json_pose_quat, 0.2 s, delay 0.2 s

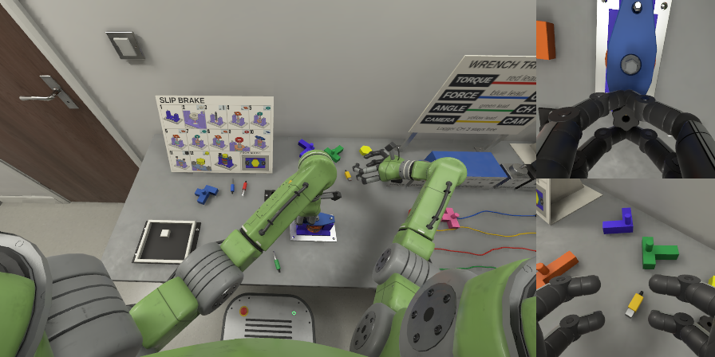R 588 -315 119, 55 55 -62, 70 -71 0, 39, tips 19 -28 130, 18 27 130, -18 28 130, -18 -27 131. L 391 -97 103, 0 0 -100, -100 -8 0, 0, tips 19 2 145, 18 -5 146, -18 -3 145, -18 4 145. Base. Head 2 57. Camera 104 0 757, 55 2 -84, 4 -100 0
{"right": {"position": [0.588, -0.315, 0.119], "rotation": [0.166, -0.834, -0.342, -0.401], "gripper": 0.039, "thumb": [0.019, -0.028, 0.130], "index": [0.018, 0.027, 0.130], "middle": [-0.018, 0.028, 0.130], "ring": [-0.018, -0.027, 0.131]}, "left": {"position": [0.391, -0.097, 0.103], "rotation": [0.001, 0.735, -0.678, -0.001], "gripper": 0.000, "thumb": [0.019, 0.002, 0.145], "index": [0.018, -0.005, 0.146], "middle": [-0.018, -0.003, 0.145], "ring": [-0.018, 0.004, 0.145]}, "base": [0.000, 0.000, 0.000], "head": [0.035, 0.991]}

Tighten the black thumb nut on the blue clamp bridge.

{"right": {"gripper": 0.040}, "left": {"position": [0.390, -0.097, 0.103], "rotation": [0.003, 0.386, -0.922, 0.002], "thumb": [0.018, -0.006, 0.141], "index": [0.018, 0.011, 0.138], "middle": [-0.018, 0.011, 0.138], "ring": [-0.018, -0.010, 0.138]}}
